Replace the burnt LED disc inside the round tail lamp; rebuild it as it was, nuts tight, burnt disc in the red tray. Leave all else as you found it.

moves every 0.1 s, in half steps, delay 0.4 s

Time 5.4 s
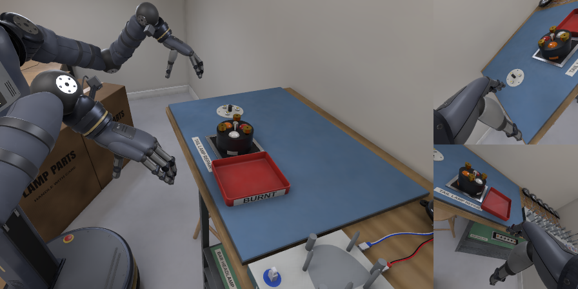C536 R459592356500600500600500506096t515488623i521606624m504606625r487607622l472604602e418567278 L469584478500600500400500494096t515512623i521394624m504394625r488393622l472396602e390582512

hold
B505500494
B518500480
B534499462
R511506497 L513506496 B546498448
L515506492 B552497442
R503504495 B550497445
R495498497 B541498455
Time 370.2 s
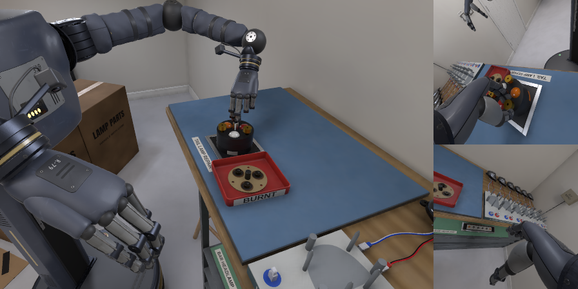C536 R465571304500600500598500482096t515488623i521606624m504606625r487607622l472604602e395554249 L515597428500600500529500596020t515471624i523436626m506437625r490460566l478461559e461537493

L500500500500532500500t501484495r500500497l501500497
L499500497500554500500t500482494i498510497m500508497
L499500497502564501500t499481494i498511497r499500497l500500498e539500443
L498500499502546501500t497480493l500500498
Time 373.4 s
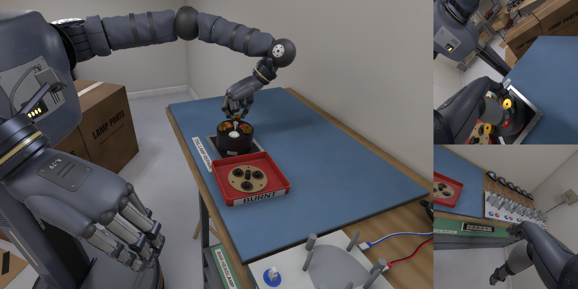C536 R465571304500600500598500482096t515488623i521606624m504606625r487607622l472604602e395554249 L515597428500600500600500501016t517468624i524437625m506438625r490457556l478458550e476538466

Lt499485495m500506497
L500500500t499489496i499507498m500505498
Lt500496499i500502499m500502499
Lt500501500i500499500m500499500
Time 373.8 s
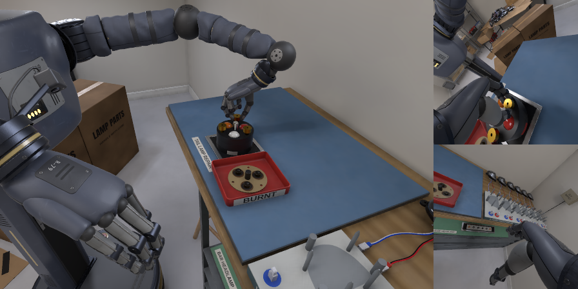C536 R465571304500600500598500482096t515488623i521606624m504606625r487607622l472604602e395554249 L515597428500600500598500478015t511467623i524436625m506439625r490457556l478458550e477537463

L500500500500500500500t499502500i500498500m500498500
Lt499503500i500497500m500497500
Lt499503500i500496500m500496500
Li500498500
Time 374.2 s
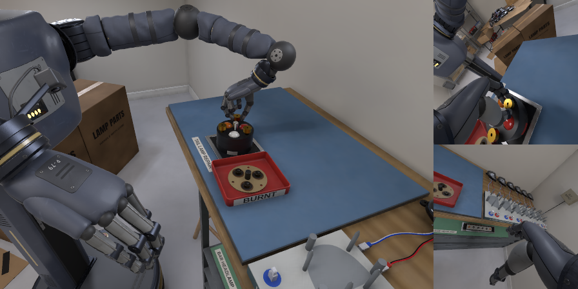C536 R465571304500600500598500482096t515488623i521606624m504606625r487607622l472604602e395554249 L515597428500600500598500478017t512468623i525436625m506438625r490457556l478458550e477537463

Lt502503500m500496500r500502503l500501503
L499488502t503503500i499500500r500501503
L500474500t503503501r500502506l501502506
L501462494500474500500t502502501r500501504l501501503
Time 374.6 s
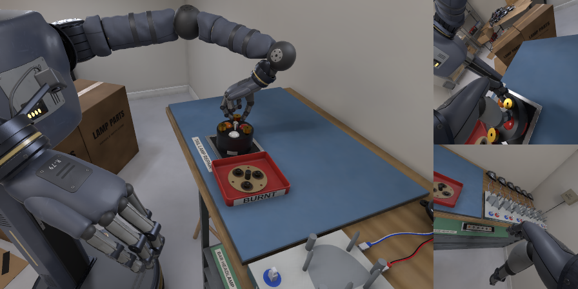C536 R465571304500600500598500482096t515488623i521606624m504606625r487607622l472604602e395554249 L515597428500600500598500478024t511472623i525432625m506434625r490457556l478458550e477537463

L505456487500440500500e494484511
L507466481500414500500t501500500r500500502l500500502e492490523
L508486480500400500500r500500502e484498544
L508498477500392500500r500500502e478502560
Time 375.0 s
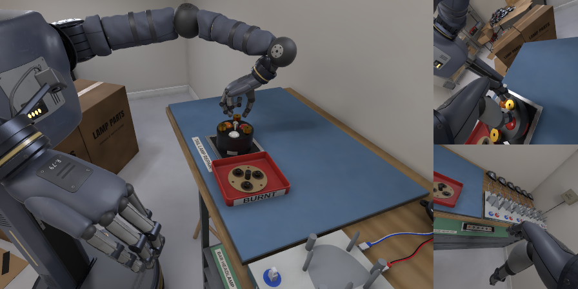C536 R465571304500600500598500482096t515488623i521606624m504606625r487607622l472604602e395554249 L515593428500600500598500480029t513475624i524431625m506431625r490459561l478460555e477536463

L508500475498390499500r500500502l501500502e469498572
L508498475498390499500e459492578
L508498475498390499500e456490576
L508500475498390499500r500501501e451484572
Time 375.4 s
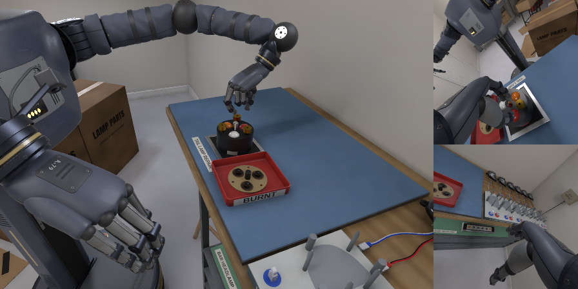C536 R465571304500600500598500482096t515488623i521606624m504606625r487607622l472604602e395554249 L517588424500600501590499544029t514476624i524431625m506431625r490459564l478461558e475534468

L508500475498392499500e453476559
L507500479498400499500e460468542
L504500479498412499500e470460523
L504500479499422497500e479450505
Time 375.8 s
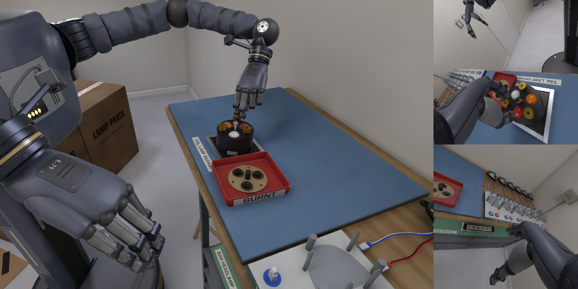C536 R465571304500600500598500482096t515488623i521606624m504606625r487607622l472604602e395554249 L519588418500600501530499595029t515476624i524431625m506431625r490459565l479461559e467533483

L505508482499430497500e490446488
L504516484500436500500e499442472
L504516488499454502500
L503512495500478500500
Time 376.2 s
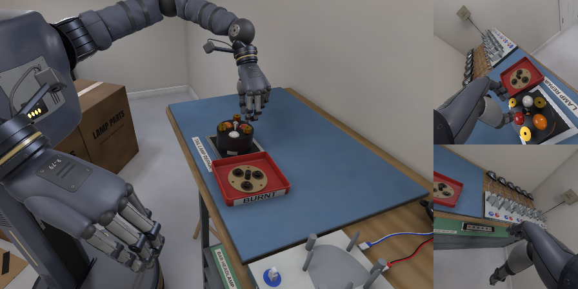C536 R465571304500600500598500482096t515488623i521606624m504606625r487607622l472604602e395554249 L521588414499600501461499592029t515476624i524431625m506431625r490460566l479461559e459526492

L500508500
hold
hold
hold
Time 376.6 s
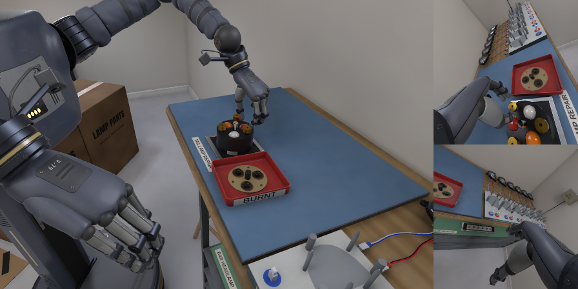C536 R465571304500600500598500482096t515488623i521606624m504606625r487607622l472604602e395554249 L521591411500600500428500570029t515476624i524431625m506431625r490460566l479461559e458515488

L500502500e502510505
L501512498e506522505
L501522498e507528508
L500524500e506526505
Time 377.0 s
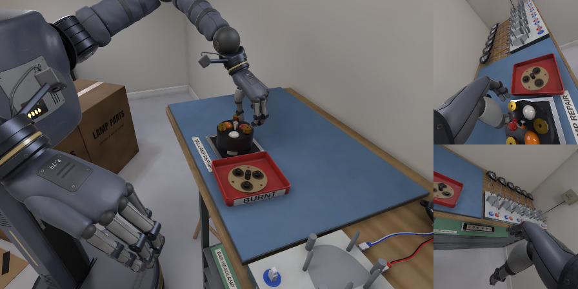C536 R465571304500600500598500482096t515488623i521606624m504606625r487607622l472604602e395554249 L521591411500600501428500569029t515476624i524431625m506431625r490460566l479461559e459514487

L500520500e503520506
L498514499e501516507
L500508500e502514505
hold
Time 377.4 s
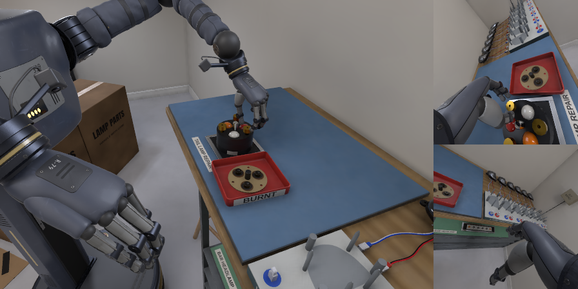C536 R465571304500600500598500482096t515488623i521606624m504606625r487607622l472604602e395554249 L522594411500600501428500569029t515476624i524431625m506431625r490460566l479461559e460518488

L500500500
hold
hold
Lt500496500i500503500m500503500
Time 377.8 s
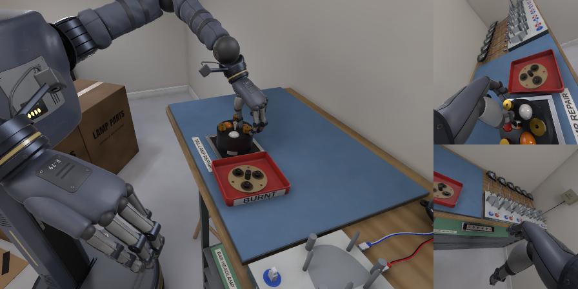C536 R465571304500600500598500482096t515488623i521606624m504606625r487607622l472604602e395554249 L522597411500600501428499569029t515476624i524431625m506431625r490460566l479461559e460522489

Li500504500m500504500e499512506
L500500500500502500500t500496500i500504500
Lt500496500i500504500m500504500e501520507
L500500500500502500500t501497499i500500499m500501500
L500500500500504500500t501489497i499503499m500503499r500500498l500500498
L502500501500518500500t502482494i499507498m500507497r500500497
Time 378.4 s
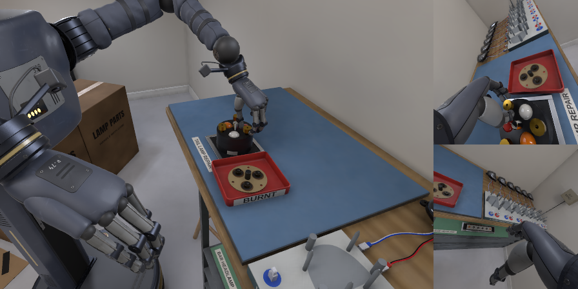C536 R465571304500600500598500482096t515488623i521606624m504606625r487607622l472604602e395554249 L521597411500600501428500569024t515473624i524434625m506433625r490460566l479461559e460523490

L502498501500532500500r500500497l501500497
L502498501498550499500t502481494i499508498m499507497r500500497e505544507
L503498499498562499500t500480493i499509497m499508497r500500497l501499498
L501498498498546499500t499478491i498510496m500508496r500500497l500500498
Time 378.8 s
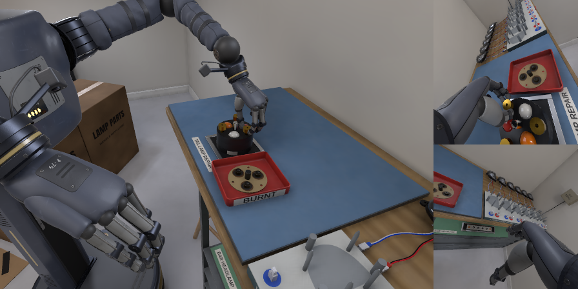C536 R465571304500600500598500482096t515488623i521606624m504606625r487607622l472604602e395554249 L521597411500600501429499571019t515470624i523436624m506436625r490460566l479461559e460526491

L501498498500522500500t497478491i498511496m500508496r500500497l500500498
L499498497500506500500t495478491l500500498
Lt494479492i499512496r500499497l500499498
L499498497500502500500
